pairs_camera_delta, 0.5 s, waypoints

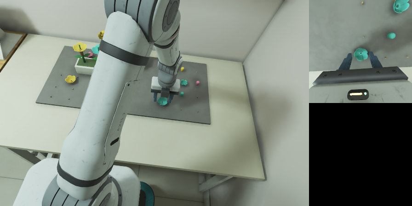R 36 -17 846, -8 54 84, 99 10 3, 53. Base. Camera 738, 8 -54 -84

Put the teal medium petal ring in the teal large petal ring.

position x=+0 y=+2 z=+4 rotation rx=+0.1 ry=+0.0 rz=+0.0 grip=-3 | base forward=+0 left=+0 turn_left=+0.0
